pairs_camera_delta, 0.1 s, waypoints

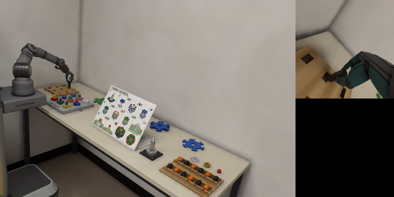R -709 -154 2298, -13 94 33, 65 -17 74, 9, tips 13 24 104, 13 54 105, 5 37 57. Base. Camera 1597, 13 -93 -33

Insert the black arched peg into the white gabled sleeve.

position x=+49 y=-7 z=-46 rotation rx=-0.1 ry=-0.2 rz=-0.1 grip=-9 thumb thumb_x=+1 thumb_y=+15 thumb_z=-5 index index_x=+2 index_y=-15 index_z=-5 middle middle_x=+0 middle_y=+0 middle_z=-2 | base forward=+0 left=+1 turn_left=+0.0
